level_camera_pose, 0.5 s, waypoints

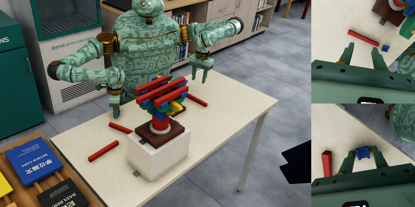R -167 826 1094, 0 100 1, 3 -1 100, 45. L 242 691 1216, 0 100 0, -83 0 55, 45. Base. Camera 1642, 2 57 82, 100 -3 0
R458706523500600501503499600045 L561673554500600500417500555045 B500500500

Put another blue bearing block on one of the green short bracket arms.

R458707523500600501502499600005
